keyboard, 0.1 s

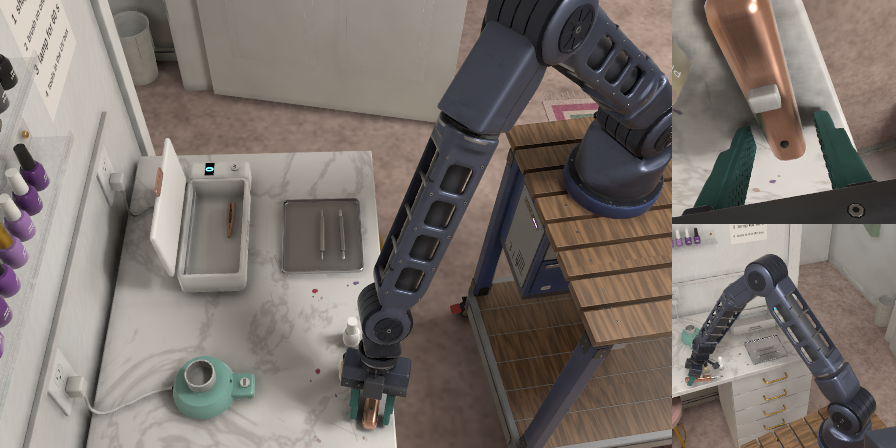R 59 1180 461, -8 92 -39, 98 0 -19, 46. Camera 1198, 0 80 60, 100 0 0

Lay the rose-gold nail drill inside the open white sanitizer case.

> x27
